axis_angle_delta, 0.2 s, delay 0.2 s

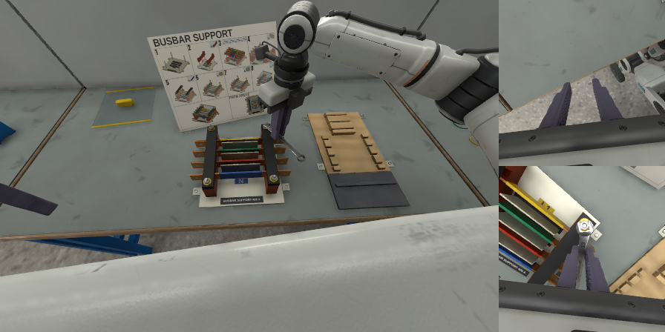R 480 -143 83, 0 0 -100, 45 -90 0, 14. L 310 390 141, 0 0 -100, -39 -92 0, 41. Base. Camera 138 -9 468, 52 -7 -85, -14 -99 0

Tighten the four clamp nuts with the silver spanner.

right position: 0.2 0.2 0.0; rotation: -0.07 -0.82 -0.57 0.1; gripper: 0.0
left position: 0.0 0.0 0.0; rotation: 0.60 0.80 0.03 0.1
base: 0.0 0.0 0.0
